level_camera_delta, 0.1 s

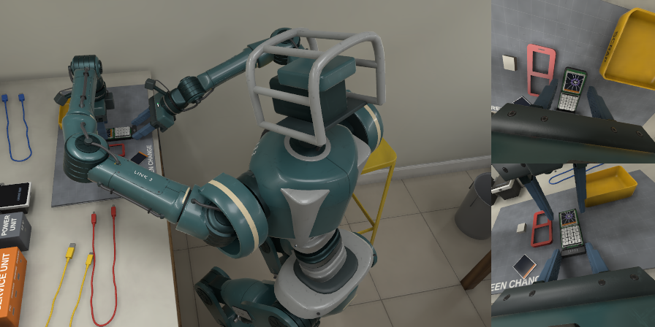R -268 895 904, -77 61 -17, -22 0 98, 47. L -357 876 884, 1 100 0, -22 0 98, 56. Base. Camera 921, 4 75 66, 100 -6 0

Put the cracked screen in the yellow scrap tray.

R500503500500500499490 L499501500500500500500 B500500500
